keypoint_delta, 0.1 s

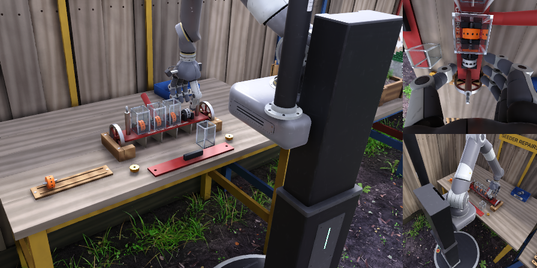R -34 587 1365, 0 100 0, -59 1 81, 58, tips 0 -41 176, 30 39 178, 0 40 178, -30 39 178. Base. Camera 719, 2 47 88, 100 -4 0

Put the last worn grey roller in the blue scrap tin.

R500524499502501498497500506t500499500i500499500m500500500r500500500 B500500500
